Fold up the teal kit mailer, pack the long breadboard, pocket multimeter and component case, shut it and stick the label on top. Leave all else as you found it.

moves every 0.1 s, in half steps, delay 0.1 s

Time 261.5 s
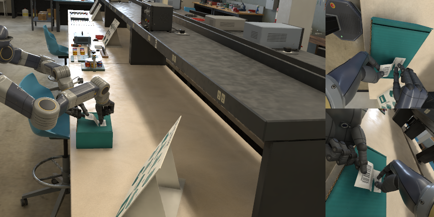C519 R439662654500600504506496600000t515536625i516558626m507544574r490540566l478539560e403620559 L421656652578529445531405494000t517459623i517450625m506455563r490457555l478458550e347620739

Rt500499500
R498528499
hold
hold
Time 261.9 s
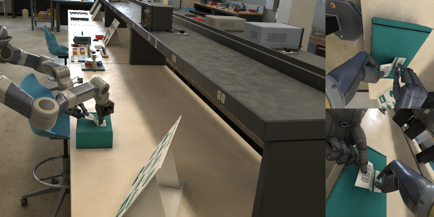C519 R439662654501600504506496600000t515536624i516558626m507544574r490540566l478539560e403620559 L421656652578529445531405494000t517459623i517451625m506455563r490457555l478458550e348620739

Ri499500500
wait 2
Lt503482492i504522489
Lt499500500i500501500
Lt500501500i500498500
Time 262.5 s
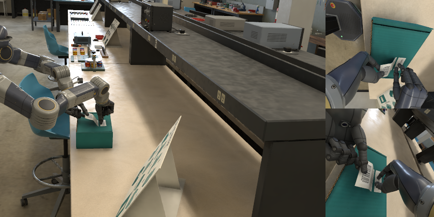C519 R439662654501600504506496600000t515535624i516558626m507544574r490540566l478539560e403620559 L421656652578529445531405494000t517459624i517451625m506455563r490457555l478458550e348620739

Rt501499501 Lt500502500i499497500
Lt500503500i499495500
Lt500507500i499488500m500501503r500501502l500501501
Lt499507500i498484499m500501507r500504504l501502505
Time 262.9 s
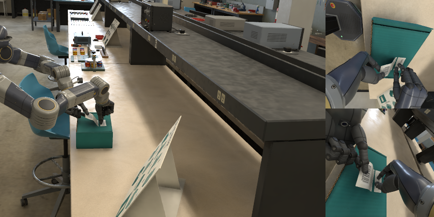C519 R439662654501600504506496600000t515535624i516558626m507544574r490540566l478539560e403620559 L421655652578529445531405494000t517464624i517451625m506455563r490457555l478458550e348620739

Lt498505500i498483497m500502507r500501505l500502504
Lt499501500i499487498m500500504r500501503l501502506
Lt499499500i499492499m500500502r500500506
Li500497500m500500502l501501504
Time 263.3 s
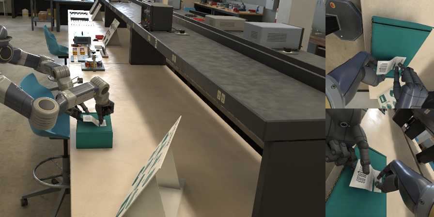C519 R439662654501600504506496600000t515536624i516558626m507544574r490540566l478539560e403620560 L421655651578529445531405494010t515470624i515432623m506457570r490459560l478460555e348620738

Rt502498501 Li500501501m500500502r500501505
Li500504501m500500502r500500502
Ri500500499 Li500506501m500500502
Li500507501m500500502
